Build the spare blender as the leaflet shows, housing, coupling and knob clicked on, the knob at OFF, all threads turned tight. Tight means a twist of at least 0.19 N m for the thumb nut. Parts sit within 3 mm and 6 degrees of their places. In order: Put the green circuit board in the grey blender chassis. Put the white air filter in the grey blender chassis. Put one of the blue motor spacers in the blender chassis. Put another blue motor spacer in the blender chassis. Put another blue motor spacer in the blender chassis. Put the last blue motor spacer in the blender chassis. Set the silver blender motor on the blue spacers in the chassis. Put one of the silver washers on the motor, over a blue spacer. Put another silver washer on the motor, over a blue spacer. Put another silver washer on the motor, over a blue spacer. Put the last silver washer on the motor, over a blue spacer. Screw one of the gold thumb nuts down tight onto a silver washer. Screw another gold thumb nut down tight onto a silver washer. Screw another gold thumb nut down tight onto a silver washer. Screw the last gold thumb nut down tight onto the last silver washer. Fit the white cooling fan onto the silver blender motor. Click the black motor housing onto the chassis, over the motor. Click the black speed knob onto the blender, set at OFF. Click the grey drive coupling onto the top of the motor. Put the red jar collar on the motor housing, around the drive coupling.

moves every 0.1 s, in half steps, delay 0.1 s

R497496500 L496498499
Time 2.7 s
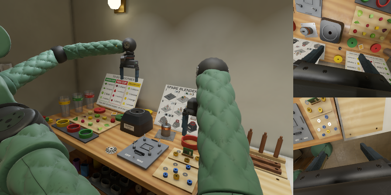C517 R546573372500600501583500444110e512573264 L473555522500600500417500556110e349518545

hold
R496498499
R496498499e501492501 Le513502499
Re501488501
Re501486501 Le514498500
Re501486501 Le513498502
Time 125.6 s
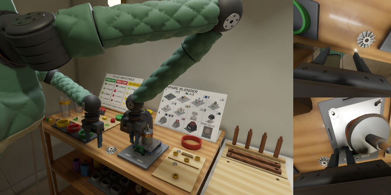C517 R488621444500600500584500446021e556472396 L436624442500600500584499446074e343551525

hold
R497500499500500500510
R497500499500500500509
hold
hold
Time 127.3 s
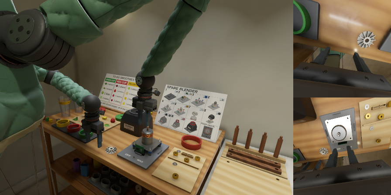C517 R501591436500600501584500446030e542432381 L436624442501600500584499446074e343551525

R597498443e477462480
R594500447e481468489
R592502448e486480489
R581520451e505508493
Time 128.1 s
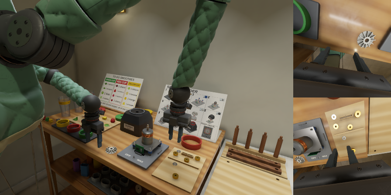C517 R535603417500600500584500446030e541428371 L436624442501600500584499446074e343551525

R505580493
R498564496
R495550498
R496536497
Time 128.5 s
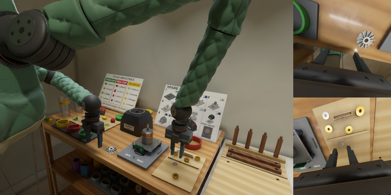C517 R537620416500600500584500446030e551448366 L436624442500600500584499446074e343551525

R496522497
R497512499
hold
hold
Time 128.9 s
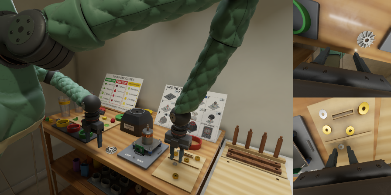C517 R537625416500600500584500446030e554456364 L436624442501600500584499446074e343551525

hold
hold
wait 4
R496510500
R495524503
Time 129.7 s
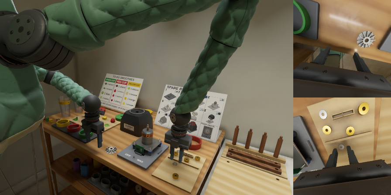C517 R537625416500600500584500446030e554456364 L436624442500600500584499446074e343551525

R494528501
R497520499e511538499
R496510497
hold
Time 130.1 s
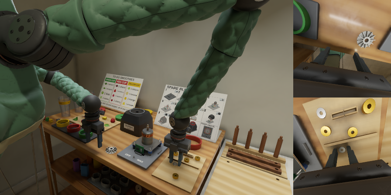C517 R537631417500600500584500446030e556463362 L436624442500600500584499446074e343551525

hold
R497498499500500500487
hold
hold
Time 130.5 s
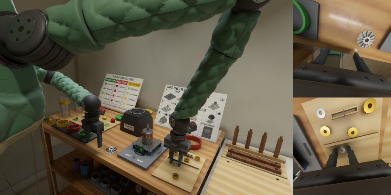C517 R537631417500600500584500446030e556463362 L436624442501600500584499446074e343551525

R496498497
hold
R496498497500500500496
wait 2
R496486497
R496470500
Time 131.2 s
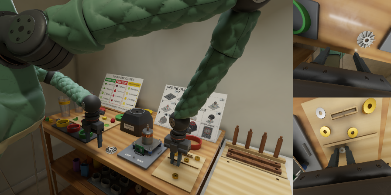C517 R537631417500600500584500446021e556463362 L436624442500600500584499446074e343551525

R490446512
R482430527
R470438553e491470531
R460460576e505510529
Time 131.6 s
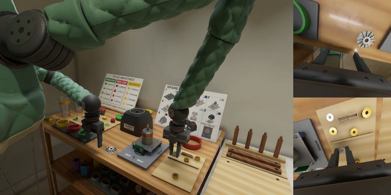C517 R535620421500600500584500446021e553453365 L436624442501600500584499446074e343551525

R455474589e514536524
R457478588e516546523
R460480578e514540529
R462482568e512536534
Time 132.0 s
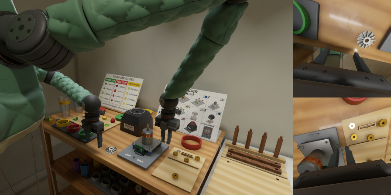C517 R526615440500600499584500446021e554456370 L436624442500600500584499446074e343551525

R469494551e511534535
R478504536e508532534
R488510517
R496510504
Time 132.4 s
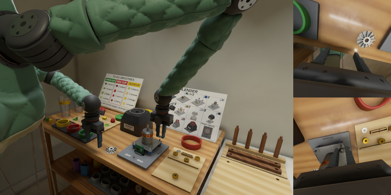C517 R521615450500600500584500446021e556462376 L436624442501600500584499446074e343551525

R497506499
hold
hold
hold
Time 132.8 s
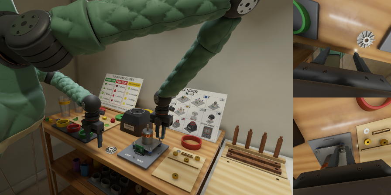C517 R521616450500600500584500446021e556464377 L436624442500600500584499446074e343551525

hold
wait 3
R499498498
R499502498
R499504498
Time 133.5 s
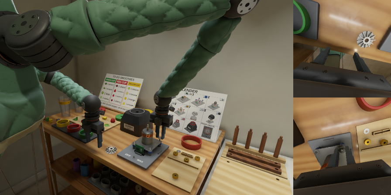C517 R521617450500600500584500446021e556464377 L436624442500600500584499446074e343551525

R499506498
R499506498
R496508497
R496510497
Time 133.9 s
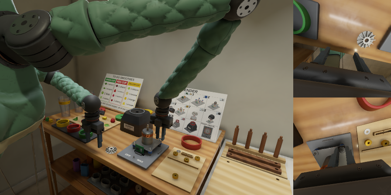C517 R521618450500600500584500446021e557465378 L436624442501600500584499446074e343551525

R499510498
R499506498
R497506499
R497504499
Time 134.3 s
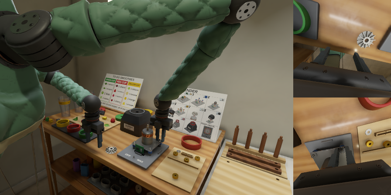C517 R521621450500600500584500446021e557467379 L436624442500600500584499446074e343551525

hold
R496496497
hold
hold
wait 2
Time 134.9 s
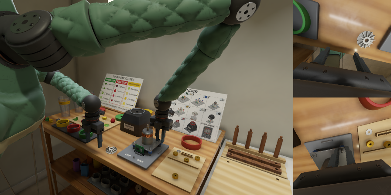C517 R521621450500600500584500446021e557468379 L436624442500600500584499446074e343551525

hold
R499496498500500500510
hold
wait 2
R496492497
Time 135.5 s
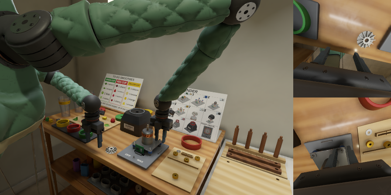C517 R521621450500600500584500446031e557468379 L436624442500600500584499446074e343551525

R496482497
R502466495502498499500
R513448491502492499500
R537444484499480498500
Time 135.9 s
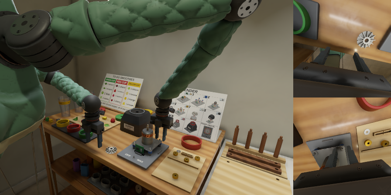C517 R522617450500600501585501447031e557466377 L436624442500600500584499446074e343551525

R566464476499464498500e486452489
R586488471499454498500
R590506469500452500500
R570522474500462500500
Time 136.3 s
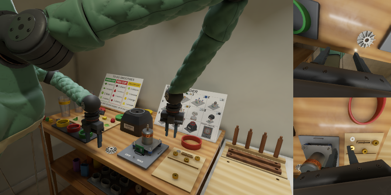C517 R537611445500600500596500471031e554455372 L436624442501600500584499446074e343551525

R545540482499476498500e515544499
R522550489499486498500e519556506
R506546495
R501532497
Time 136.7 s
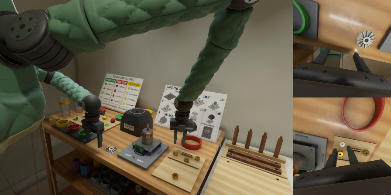C517 R546621442500600500599500487031e555460370 L436624442500600500584499446074e343551525

R496520497
R495508498
hold
hold
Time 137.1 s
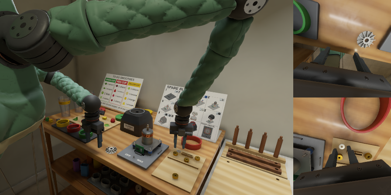C517 R546625442500600500599500487031e557466370 L436624442501600500584499446074e343551525

hold
hold
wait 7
R496510497500506500500
R496524497500512500500
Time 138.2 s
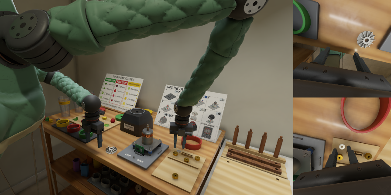C517 R546625443500600500599500487031e557466370 L436624442501600500584499446074e343551525

R498528496500510500500
R498520496e507534510
R496508497e504520513
Re504516507
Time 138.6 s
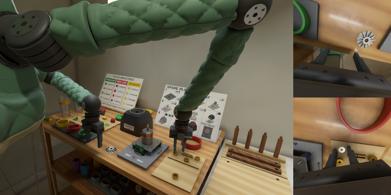C517 R546631442500600500598500481031e558472370 L436624442500600500584499446074e343551525

hold
R496496497500500500486
hold
hold
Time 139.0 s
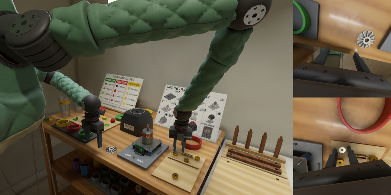C517 R545631443500600500598500481029e558472370 L436624442501600500584499446074e343551525

hold
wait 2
R496484497
R496466497
R494438496
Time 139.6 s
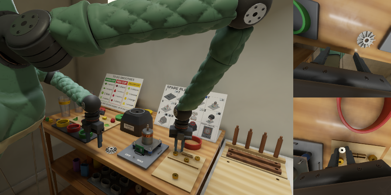C517 R546629442500600500598500481021e558471370 L436624442500600500584499446074e343551525

R486418494499502498500e483436502
R468410489499506498500e477424507
R445420483498512501500e478432504
R422450474498516501500
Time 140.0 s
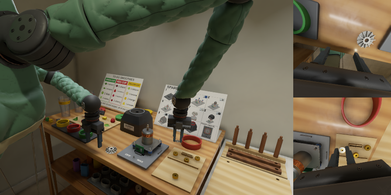C517 R541614441501600500598499478021e554456369 L436624442501600500584499446074e343551525

R406478468500520500500
R402496464500520500500
R400500465500520500500
R406502468500520500500
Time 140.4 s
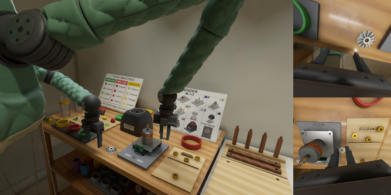C517 R522609435501600500594499465021e552451368 L436624442500600500584499446074e343551525

R422506474501516502500
R446518482501510502500e518558487
R468528489500506500500e519564493
R484526495
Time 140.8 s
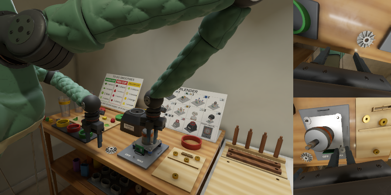C517 R509612430500600500590500456021e555460363 L436624442501600500584499446074e343551525

R494518496
hold
hold
R496496497
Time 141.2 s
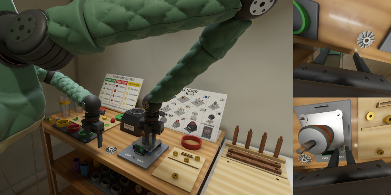C517 R508616430500600500589500455021e557467362 L436624442500600500584499446074e343551525

hold
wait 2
R499498498
R499498498
R499498498
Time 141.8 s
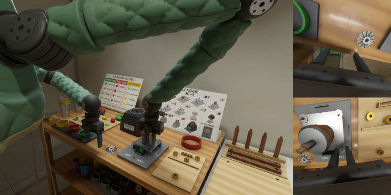C517 R508616430500600500589500455021e557467362 L436624442500600500584499446074e343551525

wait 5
R496498497
R496502497
R496504497
R497506499
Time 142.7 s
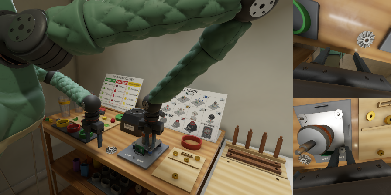C517 R508617430500600500589500455021e557468361 L436624442500600500584499446074e343551525

R497508499
R496508497
R496508497
R496506497
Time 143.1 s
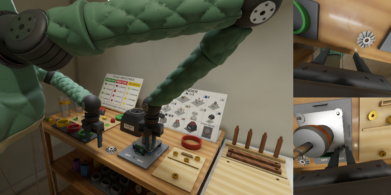C517 R508619430500600500589500455021e558472360 L436624442500600500584499446074e343551525

R496506497
R499506498
R499504498
hold
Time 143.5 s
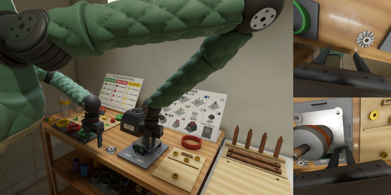C517 R508621430500600500589500455021e559475359 L436624442501600500584499446074e343551525

R497496499
hold
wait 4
R498496496500500500510
hold
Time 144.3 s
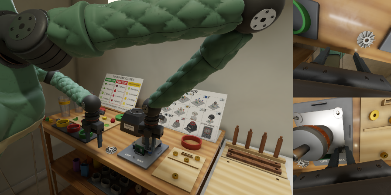C517 R508621430500600500589500455021e559475359 L436624442500600500584499446074e343551525

hold
hold
R497494499
R497484499
R498470496500496500500
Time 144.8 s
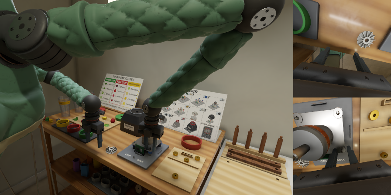C517 R508621430500600500589500455031e559475359 L436624442500600500584499446074e343551525

R505450487500482500500
R512440474500462500500
R523454462500436500500e461376562
R532476448500416500505e459390579
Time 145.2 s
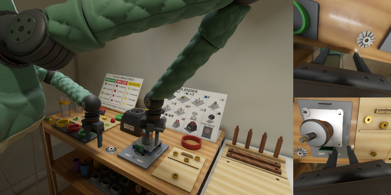C517 R510611427500600500596500473031e555459364 L436624442500600500584499446074e343551525

R539490443500406500500e459408588
R539496443499406498500e462430590
R540498442499402498500
R536498442500406500500
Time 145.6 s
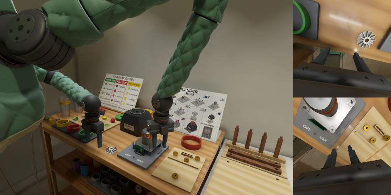C517 R518610416500600500592500539036e546438378 L436624442500600500584499446074e343551525

R536496442500406500500
R536496442499406498500
R535500445499408498500
R532510448500414500500
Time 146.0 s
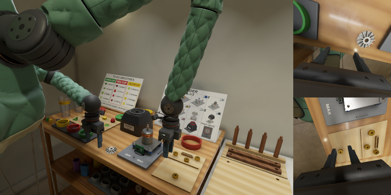C517 R526610404500600500546500589036e541431388 L436624442500600500584499446074e343551525

R529526454500426500500
R523536466499446498500
R513540478499466498500
R504536489500484500500
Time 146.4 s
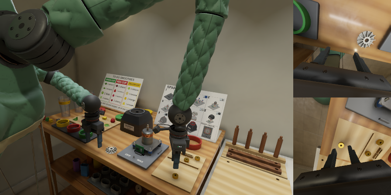C517 R532616396500600500499500600036e543435388 L436624442500600500584499446074e343551525

R497526495
R496514497
hold
R497498499499500498500
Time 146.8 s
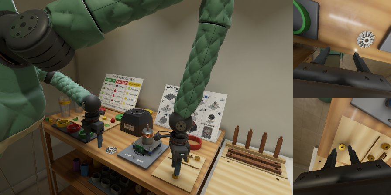C517 R533622395499600500495500600036e547441387 L436624442500600500584499446074e343551525

hold
hold
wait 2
R499496498
hold
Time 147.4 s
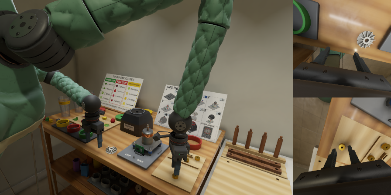C517 R533622396500600500495500600036e547442388 L436624442500600500584499446074e343551525

hold
hold
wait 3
R498496496500488500500
R498496496500470500500
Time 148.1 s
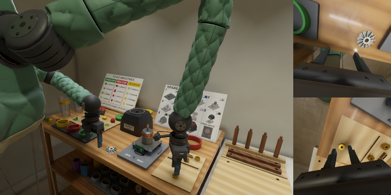C517 R533622396500600500494500600036e547442388 L436624442500600500584499446074e343551525

R498496496502446499500
R497496499502426499500
R499496498500412500500
R499496498500408500500
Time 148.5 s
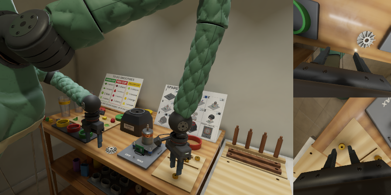C517 R533622396500600500452500588036e546441392 L436624442500600500584499446074e343551525

R498496496500408500500
R498498496500408500500
R498496496500410500500
R498498496500414500500
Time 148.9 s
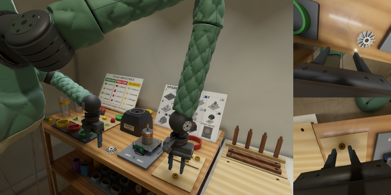C517 R533622395500600500408500539036e544441400 L436624442500600500584499446074e343551525

R497500499502426499500
R497506499502446499500
R498518496500470500500
R498532496
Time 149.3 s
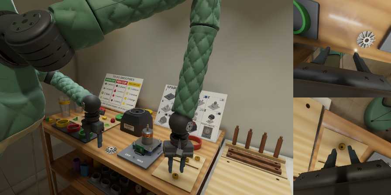C517 R533623395500600501400500491036e543443407 L436624442501600500584499446074e343551525

R497530499
R497520499500502500482
hold
R497498499
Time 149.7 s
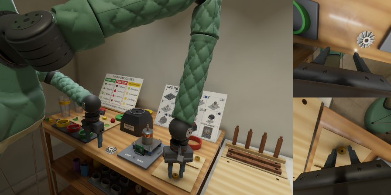C517 R533629395499600500401499489036e545449410 L436624442500600500584499446074e343551525

hold
hold
hold
hold
hold
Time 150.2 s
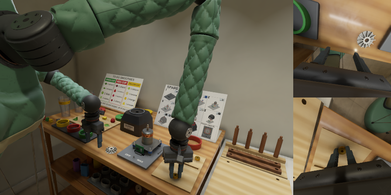C517 R533629395500600500401500490023e545450410 L436624442501600500584499446074e343551525

hold
Re495508522
Re490510538
Re489514541
Re491510536
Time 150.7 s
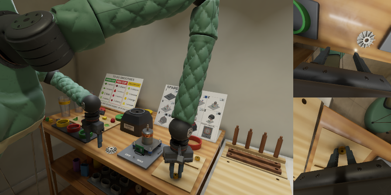C517 R533629395500600500401500490023e544450414 L436624442500600500584499446074e343551525

R499484498
R498466496
R497434499
R496408500502498499500
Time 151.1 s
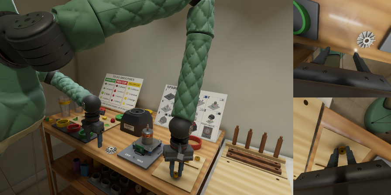C517 R533626395500600500401500490023e542447417 L436624442500600500584499446074e343551525

R490390507500494500500
R488384512500490500500
R486388525499484498500
R483398533500478500500
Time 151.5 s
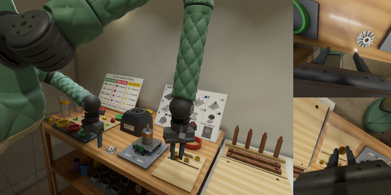C517 R532605397500600501401500486023e532424408 L436624442501600500584499446074e343551525

R484430530498480501500
R487464520498486501500
R492486515500488500500
R492490515500490500500
